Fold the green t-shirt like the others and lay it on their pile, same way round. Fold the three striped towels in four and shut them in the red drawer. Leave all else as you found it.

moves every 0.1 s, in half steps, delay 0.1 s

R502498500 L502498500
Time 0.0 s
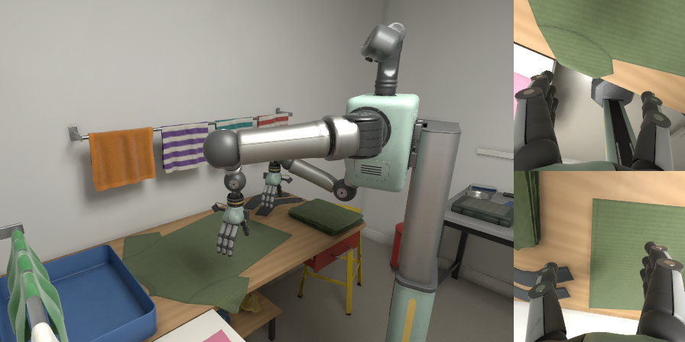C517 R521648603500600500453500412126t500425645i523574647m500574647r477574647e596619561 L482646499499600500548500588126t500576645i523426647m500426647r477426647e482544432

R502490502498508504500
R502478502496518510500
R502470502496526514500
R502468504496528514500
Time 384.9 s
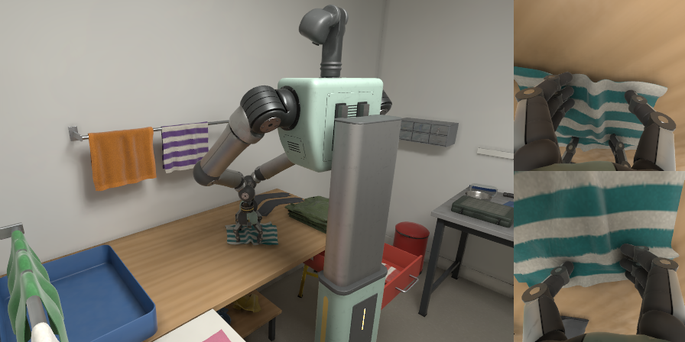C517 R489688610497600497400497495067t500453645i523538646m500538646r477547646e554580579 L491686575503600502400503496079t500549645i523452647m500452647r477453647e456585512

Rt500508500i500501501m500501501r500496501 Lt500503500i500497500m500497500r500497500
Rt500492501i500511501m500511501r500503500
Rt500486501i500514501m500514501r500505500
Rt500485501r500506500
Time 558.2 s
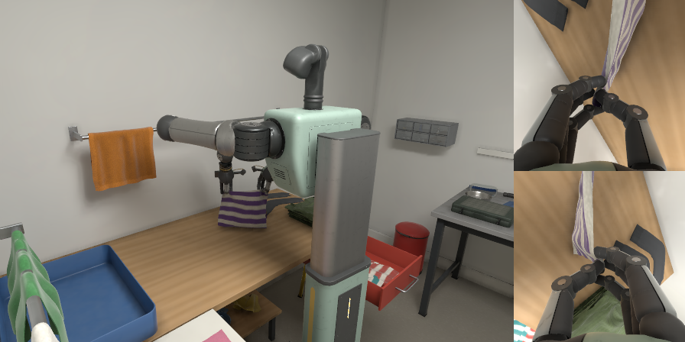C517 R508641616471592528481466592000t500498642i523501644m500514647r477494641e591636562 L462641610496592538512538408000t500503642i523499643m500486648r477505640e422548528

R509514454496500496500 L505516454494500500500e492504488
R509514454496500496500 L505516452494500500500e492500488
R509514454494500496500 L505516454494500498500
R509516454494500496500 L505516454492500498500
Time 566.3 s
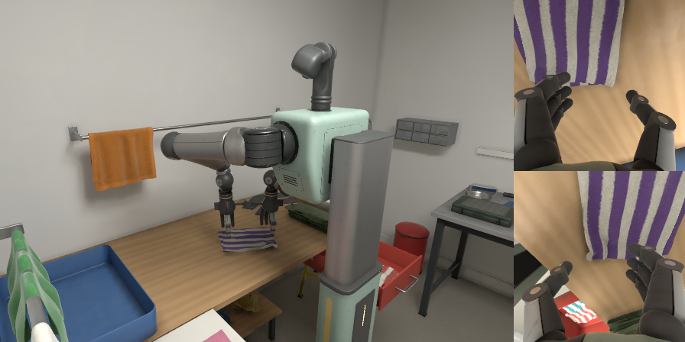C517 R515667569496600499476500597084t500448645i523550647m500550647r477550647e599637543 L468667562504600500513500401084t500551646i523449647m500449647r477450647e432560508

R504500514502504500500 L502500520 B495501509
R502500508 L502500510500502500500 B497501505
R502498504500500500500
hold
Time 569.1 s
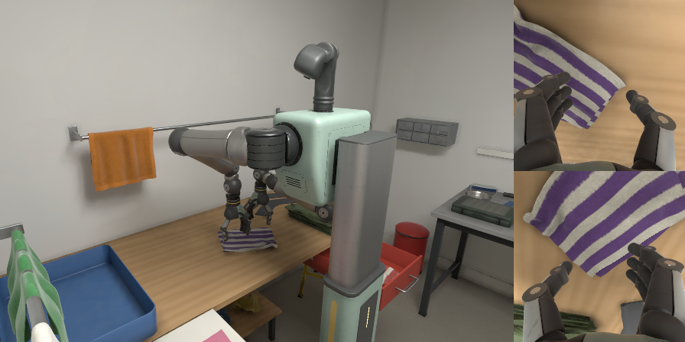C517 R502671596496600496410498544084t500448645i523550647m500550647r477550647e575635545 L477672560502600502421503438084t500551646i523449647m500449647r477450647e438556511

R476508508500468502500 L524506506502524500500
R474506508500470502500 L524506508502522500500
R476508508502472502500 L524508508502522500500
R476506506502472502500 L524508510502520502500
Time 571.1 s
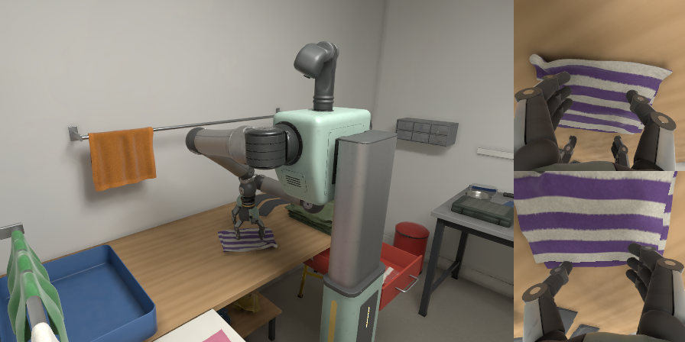C517 R486677601497600496402496481084t500448645i523550647m500550647r477550647e561630552 L492677566503600504402503481084t500551646i523449647m500449647r477450647e449558523

R502518498 L502516498
R502520498 L500520496
R502522498 L500524496e500532494
R502524496 L502524498e498538490
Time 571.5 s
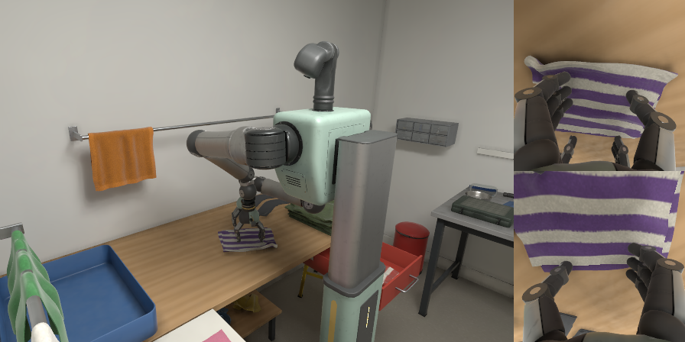C517 R486681600497600496402497482084t500448645i523550647m500550647r477550647e562630553 L492681566503600504402503481084t500551646i523449647m500449647r477450647e450561523

R502524496 L502524496e502526496
R500520498 L502522498e504520498
R502516498 L502518498e504514500
R502514498 L502514498
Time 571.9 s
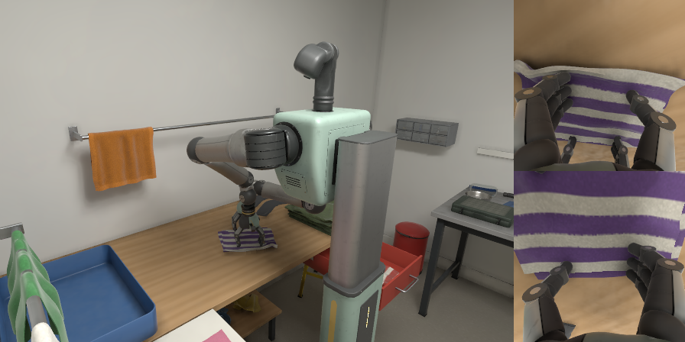C517 R486686600497600496402497482084t500448645i523550647m500550647r477550647e563631553 L492687566503600504402503481084t500551646i523449647m500449647r477450647e450567522

hold
Lt500501500
hold
hold
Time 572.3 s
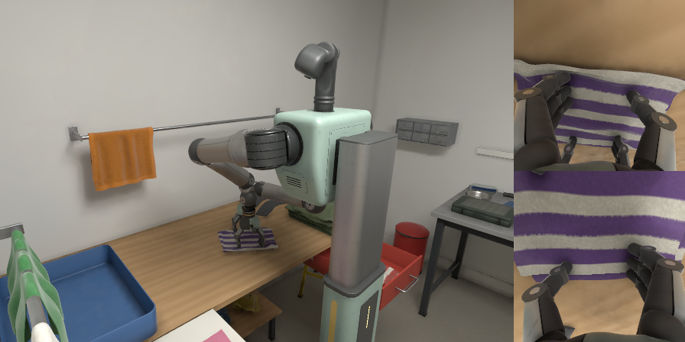C517 R486688600498600496402497481084t500448645i523550647m500550647r477550647e563631554 L493688566502600504402502481085t500552645i523449647m500449647r477450647e451568522

R502504498500500498500 L500506498
Rt500499500 Lt500498500i500501500m500501500r500501500
R502504498500500498500 Lt500497500
Lt500490500i500504500m500504500r500504500
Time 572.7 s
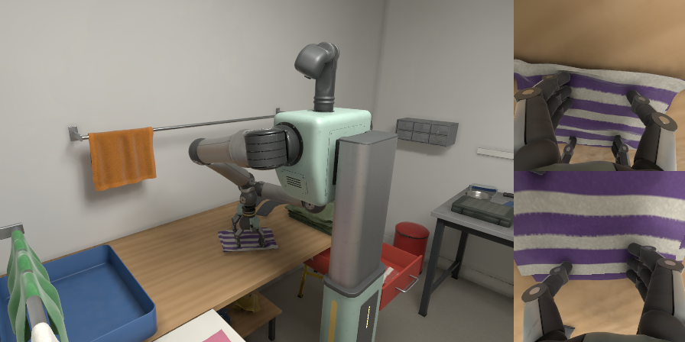C517 R486688600498600496402498481084t500448645i523550647m500550647r477550647e563631554 L493688566501600504402502481085t500552645i523449647m500450647r477450647e451568522

Lt500484500i500507500m500507500r500508500
L502506498t500479499i500510500m500510500r500510500
Rr500501500 Lt500477498i500512500m500511500r500511500
Rt500502500i500499500m500498500r500499500 Li500510499m500509499r500509499
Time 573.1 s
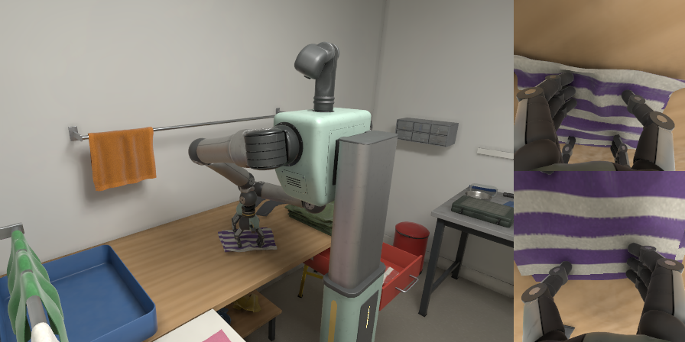C517 R486688600499600497402498481085t500448645i523550647m500550647r477550647e563631554 L492688566501600504402502481066t500541645i523455647m500457647r477458647e451568522

Rt500503500r500498500 Lt500485498i500512499m500511499r500510499
Rt500509500i500497500m500496500r500496500 Lt500492499i500510499m500509499r500509499
Rt500514500i500494500m500494500r500493500 Lt500496500i500508500
L500504496t500499501i500506500m500505500r500504500
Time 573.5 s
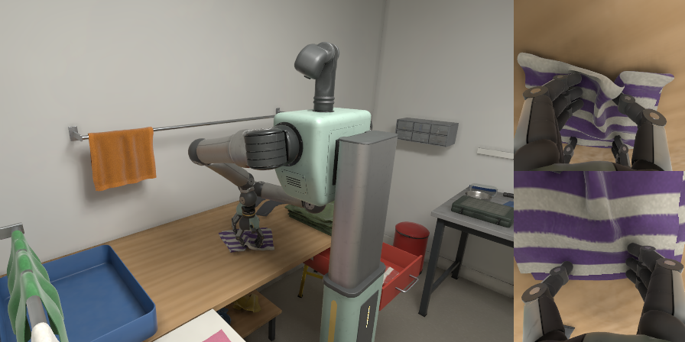C517 R486688600499600497402498481079t500451645i523549647m500548647r477549646e563631554 L492688566502600504402503481040t500526643i523467646m500468646r477469646e451568522

Rt500512500i500494500m500494500r500492501 Lt500501501
Rt500510499i500495500m500495500r500493500 Lt500505502i500499501m500499501r500498501
Ri500493500m500493500r500491500 Lt500513502i500492501m500491501r500491501
Rm500494500r500492500 Lt500518502i500488501m500487501r500487501
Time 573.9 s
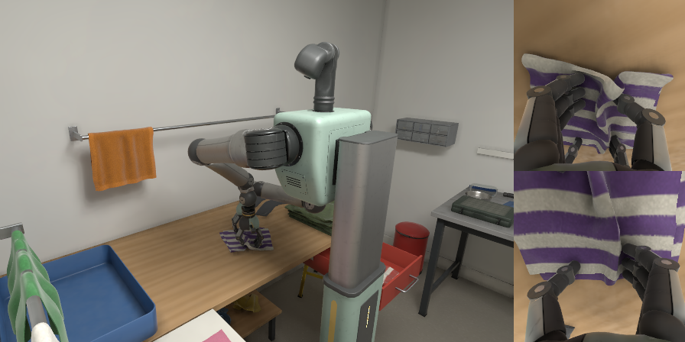C517 R486688600499600497402498481061t500463645i523542647m500541647r477543646e563631554 L492688566502600504402503481038t500526643i523470646m500470646r477470646e451568522

Ri500495500m500495500r500493501 Lt500519501i500488500m500488500r500489500
R502504498i500496499m500496499r500494500 Lt500519501i500490500m500490500r500493500
Rt500501500 Lt500517501i500493500m500496500
Rt500500501i500498500m500498500r500495500 Lt500514501i500498500m500499500
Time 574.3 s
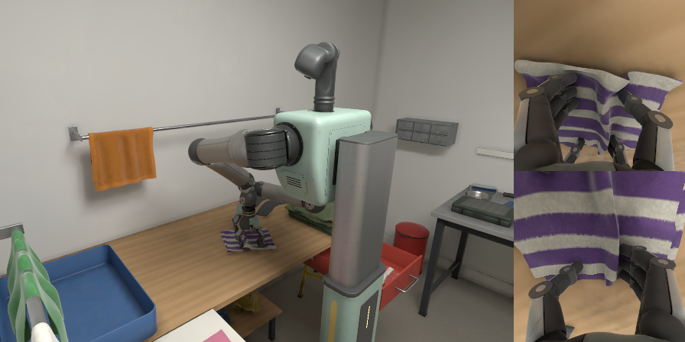C517 R486688600498600497402498481053t500465644i523536646m500536646r477538646e563631554 L493688566502600504402503482066t500540644i523457646m500457647r477459647e451568522

Lt500509501i500503500m500503500r500501500
Rt500497501i500502501m500502501r500499501 Lt500497501i500502500m500502500r500502500
Rt500493500i500506500m500506500r500505500 Lt500485499i500506500m500505499r500506499
Rt500489500i500508500m500509500r500508500 Lt500475497i500510500m500509499r500510499
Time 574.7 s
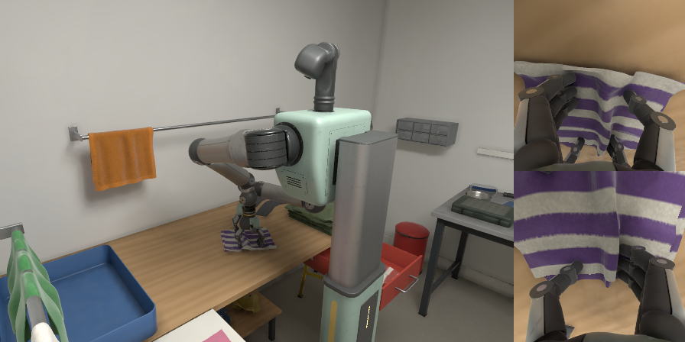C517 R486688600499600497402498481053t500465645i523536647m500535647r477536646e563631554 L493688566501600504402502481070t500546645i523457646m500458647r477459647e451568522

Rt500489500i500507500r500509500 Lt500472495i500512499m500511499r500512499
Rt500490500r500508501 Lt500479496i500511499m500509499r500510499
Rt500493500r500507501 Lt500490498i500509499m500507499r500508499
Rt500495500m500502500r500506501 Lt500498501i500507500m500506500r500505500
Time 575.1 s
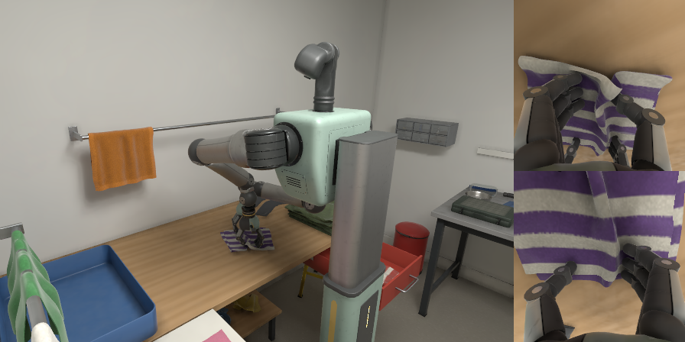C517 R486688600499600497402498481071t500454645i523543647m500543646r477542646e563631554 L493688566503600504402503481035t500521641i523467645m500468646r477471646e451569522

Rm500501500r500506501 Lt500502502
Lt500503503i500503501m500502501
Rt500503500i500498499m500498500r500499500 Lt500504502i500501501m500500501r500499501
Rt500505500i500498500m500497500r500497500 Lt500510503i500496501m500495501r500494501
Rt500514500i500494500m500493500r500492500 Lt500517503i500492501m500491501r500489501
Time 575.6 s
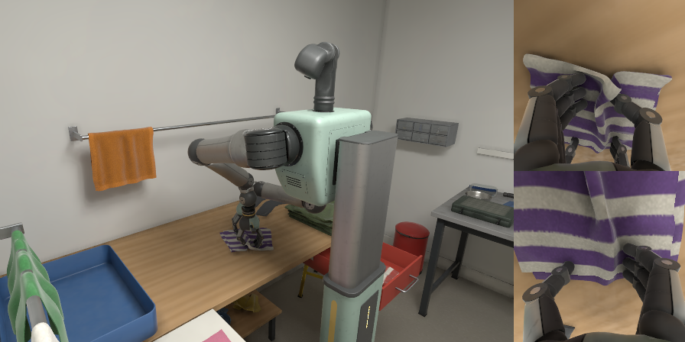C517 R486688600498600497402498481073t500452645i523542647m500543646r477545646e563631554 L493688566503600504402504481031t500521643i523471646m500472646r477474646e451569522

Rt500523497i500489499m500489499r500487499 Lt500519502i500491500m500490500r500488500
Ri500489499m500489499r500487499 Lt500519502i500491501m500491500
Rt500513498i500491499m500491499r500489499 Lt500518501i500493500m500495500
Ri500493500m500493500r500491500 Lt500517501i500497500m500498500
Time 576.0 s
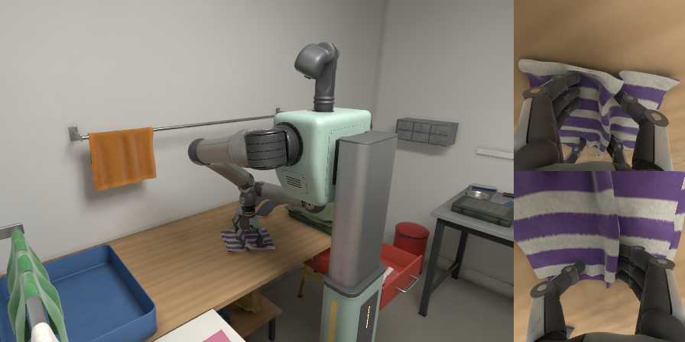C517 R486688600498600497402498481044t500471643i523532646m500533646r477535645e563631554 L493688566502600504402503481053t500533644i523462647m500462647r477462646e451568522

Rt500501501m500495500 Lt500515501
Rt500498501i500498500m500498500r500496501 Lt500505501
Rt500493502i500504501m500504501r500503502 Lt500493500i500503500m500503500r500503500
Rt500488502i500510501m500510501r500509501 Lt500483498i500507499m500507499r500507499
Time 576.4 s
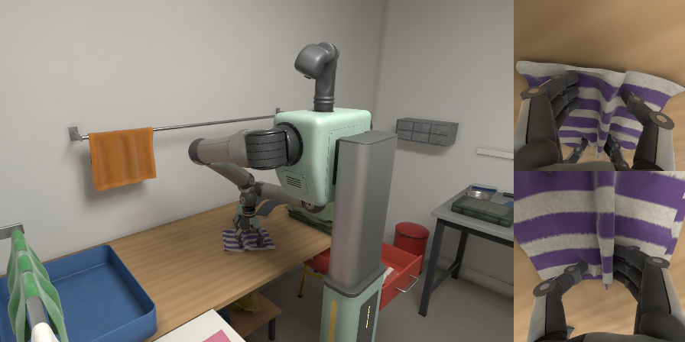C517 R486688600498600497402498481037t500473643i523528646m500528646r477529645e563631554 L493688566502600504402503481064t500543645i523461646m500461647r477461646e451568522

Rt500487501i500511501m500511501r500510501 Lt500475496i500511499m500511499r500511499
Rt500489500r500512501 Lt500477496i500510499r500510499
Rt500491500m500506500r500510501 Lt500486498i500507500m500507499
Rt500492500m500504500r500509501 Lt500495500i500506500m500505500r500505500
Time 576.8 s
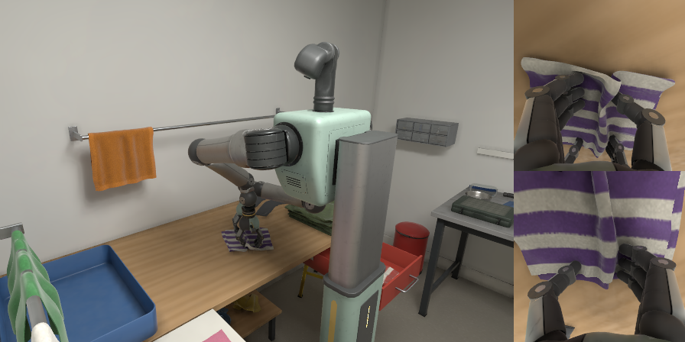C517 R486688600499600497402498481059t500461645i523538647m500538647r477536646e563631554 L493688566502600504402503482034t500521642i523469645m500470646r477471645e451568522

Rm500504500r500508501 Lt500500501m500504500
Rm500501500r500507501 Lt500503502
Rt500501500i500498500m500498500r500501501 Lt500503502i500502501r500501501
Rt500504500m500498500r500499500 Lt500506502i500499501m500499501r500498501
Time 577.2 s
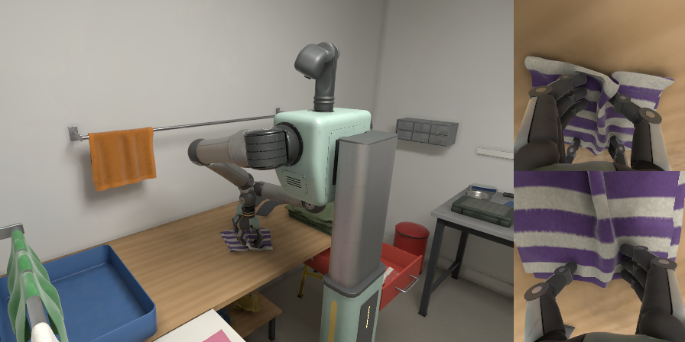C517 R486688600498600497402498481067t500456645i523539647m500540647r477541646e563631554 L493688566503600504402504481028t500519642i523473645m500474646r477475646e451569522

Rt500514499i500493499m500493500r500493500 Lt500512503i500495501m500495501r500494501
Rt500523496i500488498m500489499r500487499 Lt500516503i500493501m500492501r500491501
Rt500524495i500487498m500487498r500485499 Lt500516502i500492501m500492500r500492500
Rt500515497i500490499m500490499r500487499 Lt500517502i500493501m500493500
Rt500506500i500493500m500493500r500491500 Lt500516502i500495501m500497500
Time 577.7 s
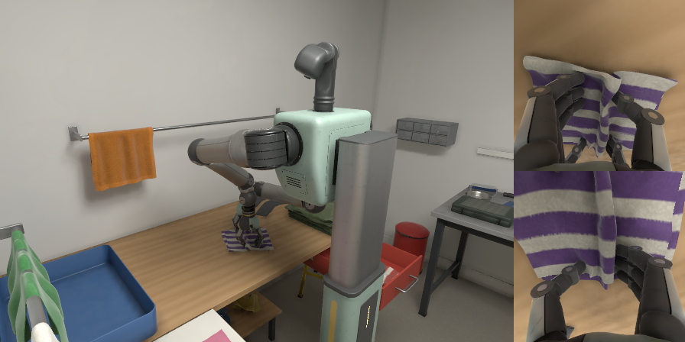C517 R486688600498600497402498481039t500474642i523528645m500531646r477532646e563631554 L493688566503600504402503481041t500527644i523468646m500468647r477468647e451568522

Rt500500501m500495500r500494500 Lt500514501i500496500
Rt500498502r500496501 Lt500506501i500501500m500502500r500502500
Rt500495502i500502501m500501501r500501501 Lt500498501m500501500r500501500
Rt500489502i500508501m500507501r500507501 Lt500490499i500505499m500504499r500504499
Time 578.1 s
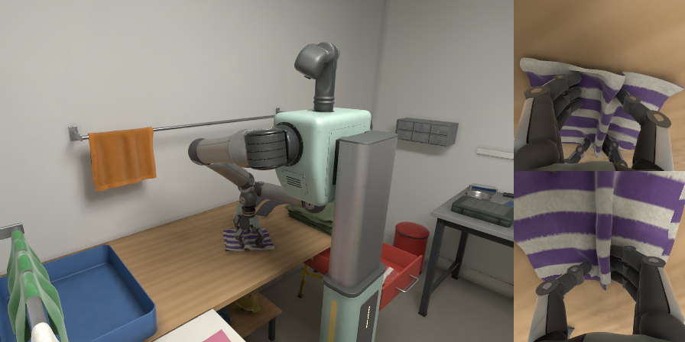C517 R486688600499600497402498481027t500479642i523522645m500524645r477524645e563631554 L493688566502600504402503482054t500536644i523465647m500465647r477466646e451568522

Rt500486502i500512501m500511501r500511501 Lt500484498i500508499m500507499r500507499
Rt500488502i500511501m500511501r500511502 Lt500483497i500509499m500508499r500508499
Rt500490501i500507500m500509500r500511501 Lt500489498
Rt500492501m500507500r500509501 Lt500495500i500505500m500504500r500504500
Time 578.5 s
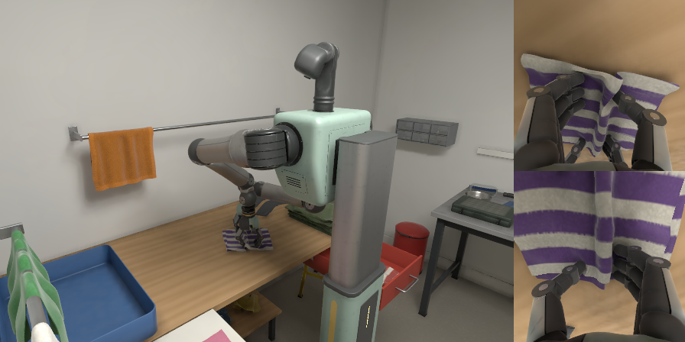C517 R486688600499600497402498481045t500468644i523532647m500532646r477530646e563631554 L492688566502600504402503481037t500525643i523470646m500471646r477472646e451568522

Rt500493500m500505500r500508501 Lt500500501
Rt500494500m500501500r500507501 Lt500502502
Rm500498500
Rt500499500m500499500r500503501 Lt500503502i500501501r500500501
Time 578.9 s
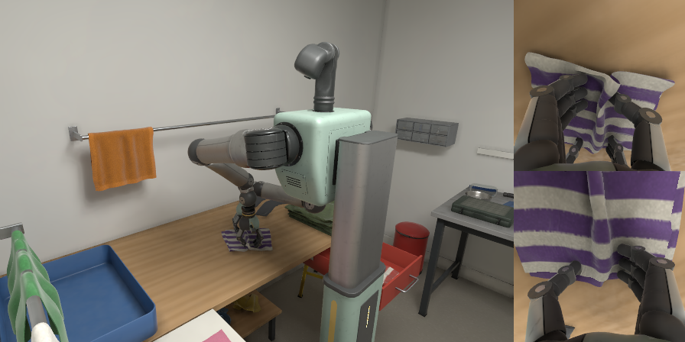C517 R486688600499600497402498481058t500462645i523535646m500538646r477536646e563631554 L493688566503600504402504481029t500520643i523474646m500474646r477475646e451569522

Rt500506500i500498500m500498500r500498501 Lm500500501
Rt500512499i500495500m500496500r500495500
Rt500517497i500492499m500493499r500492499
Rr500492499 Li500501500m500501500
Rt500508499i500494500m500494500r500492500 Lr500501500
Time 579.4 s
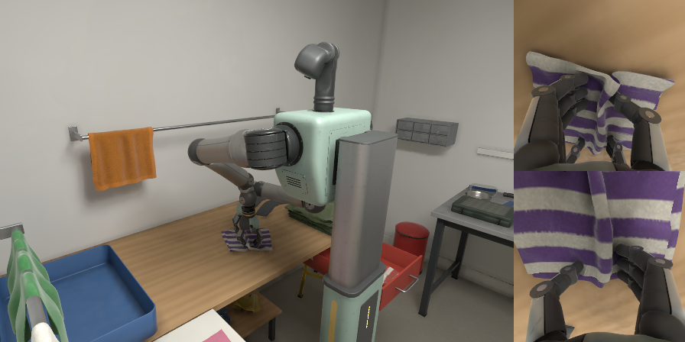C517 R486688600498600497402498481047t500469644i523531646m500534646r477534646e563631554 L493688566503600504402504481028t500521643i523475646m500474646r477475646e451568522

Rt500502500
Rt500499501
Rt500498501i500498500
hold
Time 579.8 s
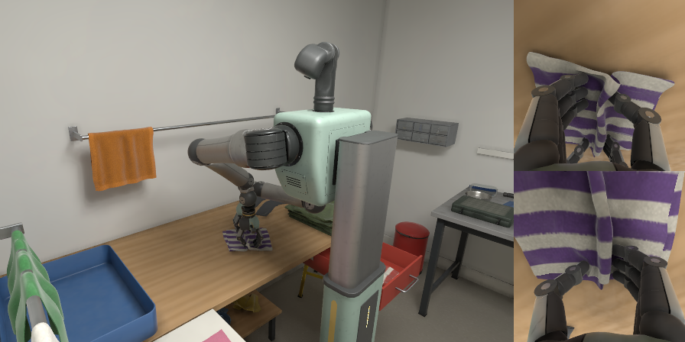C517 R486688600498600497402498481036t500475643i523525646m500528646r477527646e563631554 L493688566503600504402504481028t500520643i523475646m500475646r477476646e451568522

Rt500498501
hold
Rt500498501i500501500r500499501 Lt500504501r500499500
Rt500495501i500504500m500502500r500502501 Lt500506501i500499500m500499500r500498500
Rt500493501i500507500m500504500r500505501 Lt500508501i500498500m500498500r500496500
Rt500493501i500507501 Lt500509502i500497501m500497500
Rt500493501r500506501 Lt500509502
Rt500494500i500503500m500502500r500506501 Lt500510502i500497501m500497500
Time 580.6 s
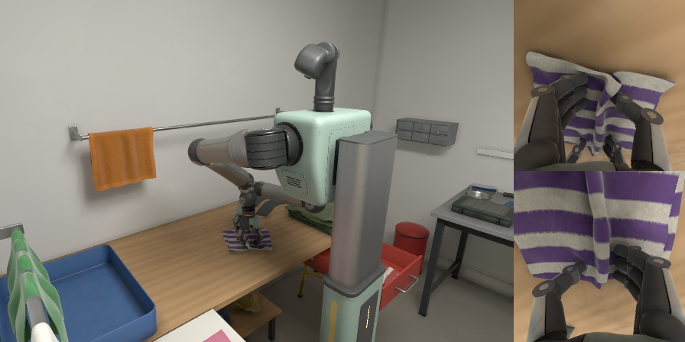C517 R486688600499600497402498481044t500469645i523531647m500531646r477529646e563631554 L493688566503600504402503482033t500524643i523474646m500473646r477473646e451568522

Rt500494500i500501500r500506501 Lt500510502i500497501m500499500
Rt500497500i500499499m500500501r500504501 Lt500507502i500498501
Rt500501500i500499500r500501501 Lt500504501i500499500
Rt500508499i500496499m500497499r500497500 Lt500495500i500503500m500503500r500503500
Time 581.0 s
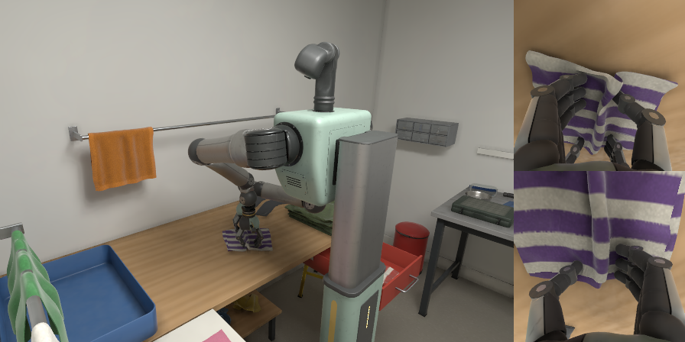C517 R486688600499600497402498481049t500465645i523532646m500532647r477531646e563631554 L493688566502600504402503482038t500527644i523473647m500472646r477472646e451568522

Rt500515497i500493499m500493498r500494499 Lt500488497i500507498m500507498r500507498
Rt500519495i500491498m500491498r500491499 Lt500482495i500510498m500510498r500510498
Rt500521494i500488498m500489498r500488498 Lt500478492i500513497m500512497r500513497
Rt500515496m500491499r500490499 Lt500484494m500510498
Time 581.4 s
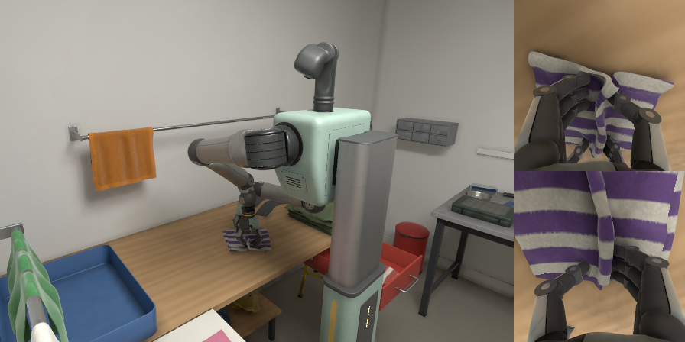C517 R485688600499600497402498481028t500479642i523525645m500525645r477525645e563631554 L492688566503600504402503481020t500516641i523479645m500479645r477479645e451569522

Rt500505500i500495500m500495500r500494500 Lt500493498i500507499m500506499r500506499
Rt500499502i500499501r500498501 Lt500502503i500503501m500502501r500502501
Rt500492504i500503502m500502502r500503502 Lt500505505i500500502m500500502r500499502
Rt500487504i500506502m500505502r500506502 Lt500507505i500499502m500499502
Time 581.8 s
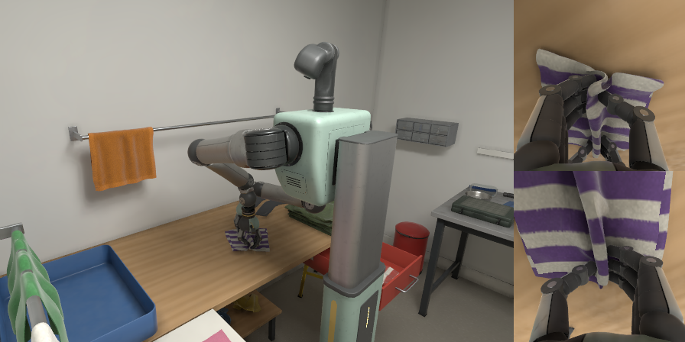C517 R486688600499600497402498481014t500487641i523519645m500519645r477518645e563631554 L493688566503600504402504481005t500508639i523486644m500485644r477486644e451569522

Rt500487503i500506501m500506501r500507502
Rt500491502m500505501r500508502
Rt500494502m500505501r500508502 Lt500503502
Rt500495501m500504501 Lt500504502r500499501
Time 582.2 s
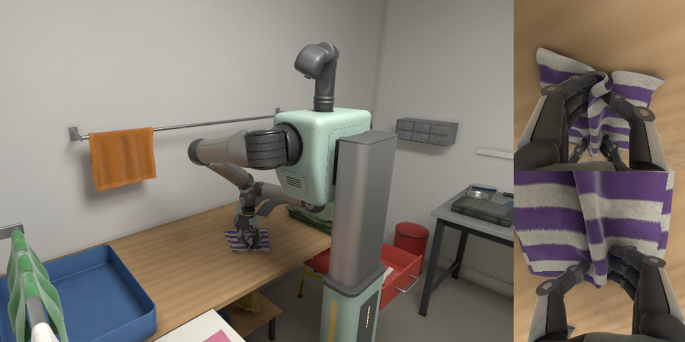C517 R486688600499600497402498481030t500476644i523524646m500524646r477522645e563631554 L493688566503600504402504481009t500512642i523486645m500485645r477485645e451569522

Rt500497501m500502501
Rt500499500m500501500r500502501 Lt500505502i500498502m500498501r500499501
Rt500507498i500497499m500496499r500498500 Lt500507502i500496501m500497501r500497500
Rt500513496i500493498m500493498r500494499 Lt500509502i500494501m500496501r500496500
Rt500518494i500491497m500490497r500492498 Li500494501m500496501r500496500
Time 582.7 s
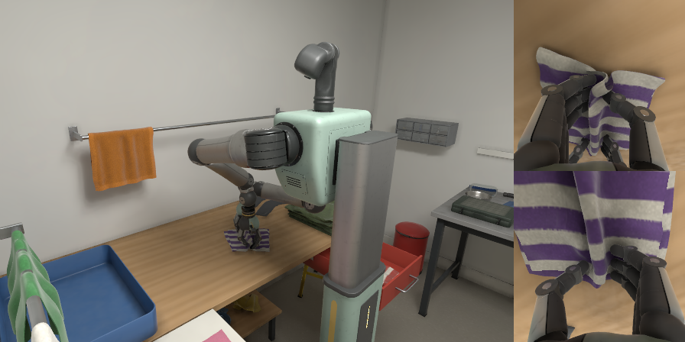C517 R486688600499600497402498481030t500476644i523524646m500524646r477523646e563631554 L493688566503600504402503481012t500514643i523486645m500484646r477484646e451568522

Ri500493498m500492498 Lt500509502i500494502m500496501
Rt500507499i500496500r500495500 Lm500497501r500500501
Ri500497500m500497500 Lt500508503
Rt500499502i500498501m500498501 Lr500499500
Rt500503500i500496500m500496500r500496500 Lt500503502i500499501m500500501r500501500
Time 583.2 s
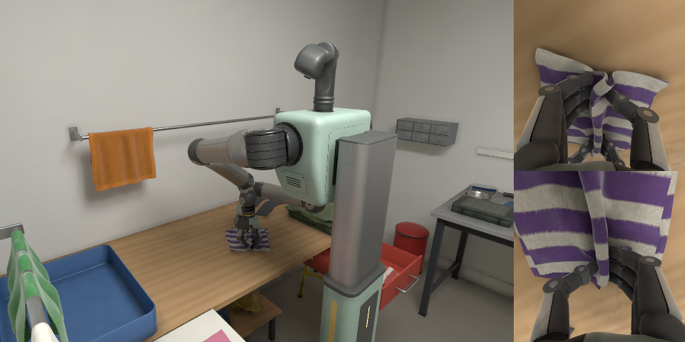C517 R486688600499600496402498481008t500490640i523515644m500515644r477516644e563631554 L493688566503600504402503482020t500519644i523482646m500481646r477481647e451568522

Lt500496499i500503500m500503499r500504499
Rt500502500i500498500m500498500 Lt500491497i500506498m500507498r500507498
Rt500499501i500500501r500500501 Lt500488496i500507498m500508498r500508498
Rt500502500i500499500m500497500r500498501 Lt500485494i500509497m500509497r500509497
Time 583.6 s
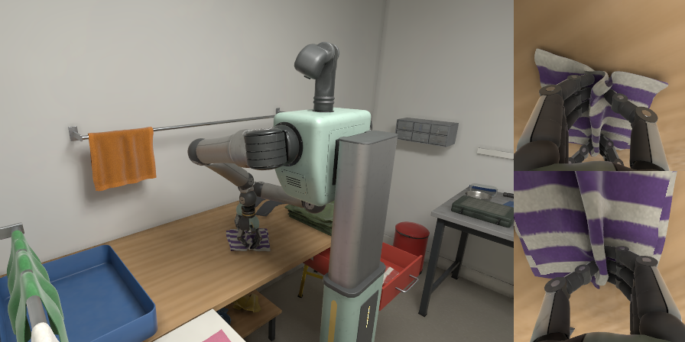C517 R486688600499600496402498481005t500491641i523513645m500514645r477513644e563631554 L492688566503600504402503481012t500514643i523485645m500485646r477485646e451568522

Ri500498500 Lm500507498r500507498
Lt500493498
Rt500501500m500498500 Lt500496499i500502500m500504499r500502500
Rt500499501i500500501m500499500r500500501 Lt500499501i500501501m500503500r500500501
Rt500498501i500501501r500501501 Lt500501501i500500501m500502500
Rt500497502i500502501m500500501 Lt500503502i500499502m500501501r500499501
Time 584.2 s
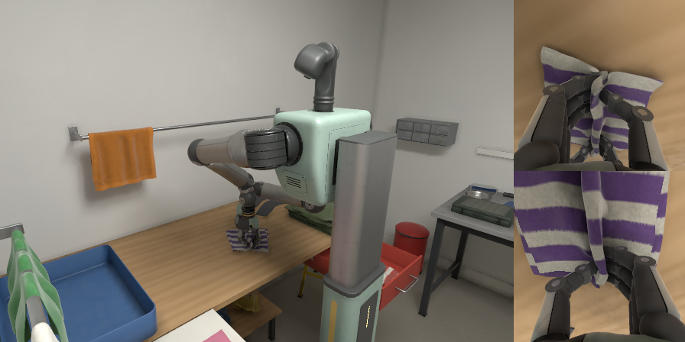C517 R486688600499600497402498481005t500490642i523512645m500513646r477512645e563631554 L493688566503600504402504481004t500509642i523490645m500487645r477490645e451569522

Rt500497502r500502501 Lt500503502
Lt500503502
Rt500498501 Li500498501
Lt500503501
Rt500505498i500497499m500497499r500498500 Lt500495499i500502500m500504499r500503499
Rt500515493i500492497m500492497r500493498 Lt500486494i500507498m500509497r500508497
Rt500523487i500487495m500487495r500487496 Lt500478487i500512495m500514494r500513494
Rt500522487i500488495m500486494r500488495 Lt500478487i500512495m500515494r500513495
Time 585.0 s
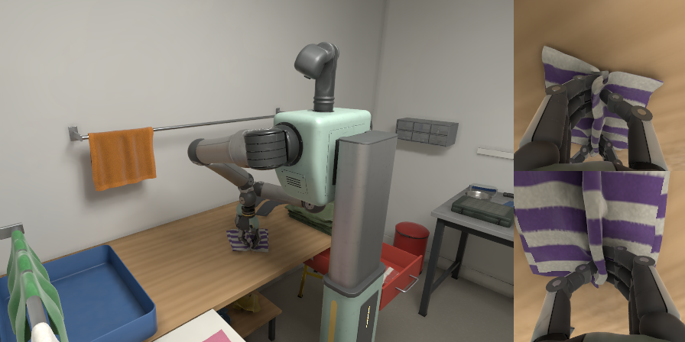C517 R486688600499600497402498481002t500492642i523509644m500512646r477510645e563631554 L493688566503600504402504481003t500509643i523491645m500488646r477491645e451568522

R502492498r500489496 L500494498
R502476498t500520488i500492497m500485494 L500478496
R502464500m500484494r500495498 L502466496
R500458500 L502462496t500480488i500509496m500517493
